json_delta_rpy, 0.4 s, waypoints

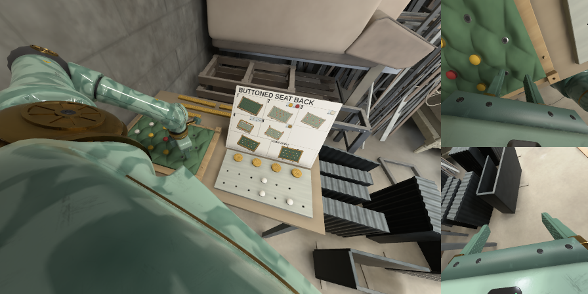R 77 -501 655, 64 -37 -68, -65 -74 -20, 110. L 247 407 941, 0 1 -100, -30 -95 -1, 41. Base. Head 43 54. Camera 86 49 1479, 43 40 -81, 68 -73 0

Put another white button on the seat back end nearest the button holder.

{"right": {"position": {"x": 0.0, "y": 0.3, "z": 0.2}}, "left": {"position": {"x": 68.9, "y": -141.5, "z": -0.4}, "rotation": {"roll": -0.2, "pitch": 0.0, "yaw": 0.1}}, "base": {"forward": 0.0, "left": 0.1, "turn_left": 0.0}}
